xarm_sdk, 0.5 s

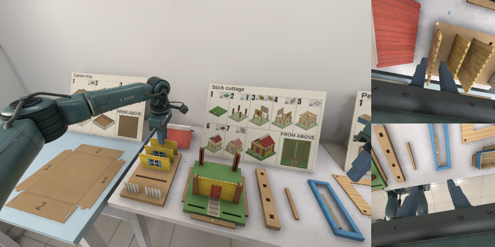R 405 -312 200, 0 0 -100, 4 -100 0, 55. L 565 211 88, 0 0 -100, -100 2 0, 24. Base. Camera 117 19 461, 83 18 -53, 22 -98 0
right.set_servo_cartesian([405.1, -312.0, 199.8, 179.9, 0.1, 2.0])
right.set_gripper_position(421)
left.set_servo_cartesian([565.3, 210.7, 88.4, -180.0, 0.2, -90.9])
left.set_gripper_position(184)
base.move(0.0, 0.0, 0.0)

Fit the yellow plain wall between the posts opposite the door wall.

right.set_servo_cartesian([405.0, -312.0, 199.8, 179.9, 0.1, 2.0])
left.set_servo_cartesian([565.8, 210.4, 81.2, -179.9, 0.2, -91.0])
left.set_gripper_position(0)
base.move(-0.2, 0.2, 0.0)
